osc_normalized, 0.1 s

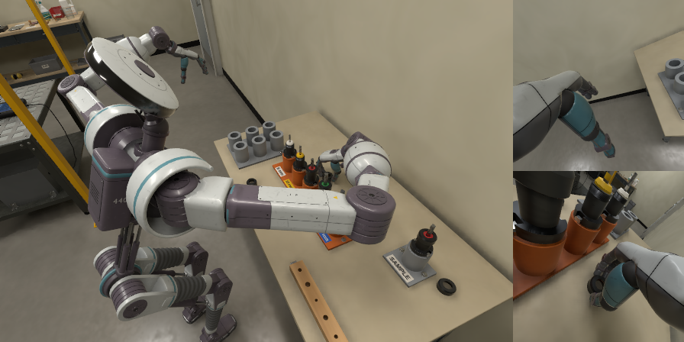R 741 -217 12, 0 0 -100, -1 100 0, 40, tips 22 28 153, 34 88 154, 9 89 154. L 603 587 330, 0 0 -100, -100 0 0, 119, tips 22 14 152, 30 -130 154, 6 -130 154. Camera -47 -740 916, 44 59 -68, 74 -66 -10

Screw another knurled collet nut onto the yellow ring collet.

[0.003, 0.002, 0.099, 0.000, 0.001, 0.113, 0.57, 0.000, 0.000, 0.000, 0.000, 0.000, 0.000, 0.000, 0.000, 0.000, 0.000, 0.000, 0.000, 0.000, 0.000, 0.000, -1.00, 0.000, 0.000, 0.000, 0.000, 0.000, 0.000, 0.000, 0.000, 0.000]
